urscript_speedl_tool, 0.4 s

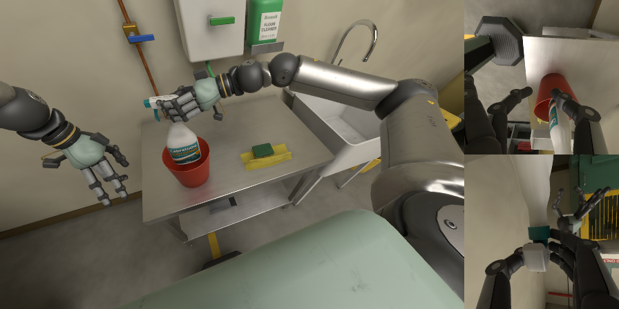R -174 263 380, -96 26 -13, 14 -1 -99, 19, tips 0 -19 144, 23 20 147, 0 18 146, -23 19 146. L -320 399 258, 25 96 8, -32 0 95, 29, tips 0 24 145, 23 -103 129, 0 -23 147, -23 -102 130. Camera 630, 0 79 62, 100 0 0

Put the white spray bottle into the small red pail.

speedl(in_tool([0.186, 0.001, 0.052, 0.00, 0.00, 0.00]), a=5) # right
rq_move(246) # right
set_thumb([0.000, 0.000, 0.002]) # right
set_index([0.000, -0.003, -0.003]) # right
set_middle([0.000, 0.000, 0.000]) # right
set_ring([0.000, 0.000, 0.000]) # right
speedl(in_tool([0.000, 0.000, 0.000, 0.00, 0.00, 0.00]), a=5) # left
rq_move(195) # left
set_thumb([0.000, 0.000, 0.000]) # left
set_index([0.000, 0.000, 0.000]) # left
set_middle([0.000, 0.000, 0.000]) # left
set_ring([0.000, 0.000, 0.000]) # left
